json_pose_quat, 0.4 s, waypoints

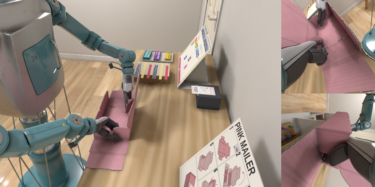R 453 -97 821, 77 7 -64, -7 100 2, 10, tips 15 32 123, 21 69 129, 4 45 124. L 435 178 813, -4 14 -99, -32 94 14, 0, tips 26 -84 87, 30 -143 98, 5 -33 72. Base. Camera 647 -760 1489, -12 82 -56, 99 15 1
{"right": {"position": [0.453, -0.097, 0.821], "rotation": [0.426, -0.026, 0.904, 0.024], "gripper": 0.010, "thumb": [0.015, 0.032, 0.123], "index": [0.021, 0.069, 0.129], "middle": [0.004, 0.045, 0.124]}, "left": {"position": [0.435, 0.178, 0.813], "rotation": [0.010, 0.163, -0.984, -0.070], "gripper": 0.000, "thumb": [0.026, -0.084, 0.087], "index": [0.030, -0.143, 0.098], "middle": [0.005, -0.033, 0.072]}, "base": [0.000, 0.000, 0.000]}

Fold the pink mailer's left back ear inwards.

{"right": {"position": [0.450, -0.101, 0.806], "rotation": [0.423, -0.030, 0.906, 0.015], "gripper": 0.000, "thumb": [0.017, 0.039, 0.121], "index": [0.027, 0.077, 0.129], "middle": [0.005, 0.040, 0.122]}, "left": {"position": [0.439, 0.163, 0.812], "rotation": [0.015, 0.229, -0.971, -0.066], "thumb": [0.027, -0.084, 0.087], "index": [0.020, -0.150, 0.088], "middle": [0.005, -0.037, 0.066]}}
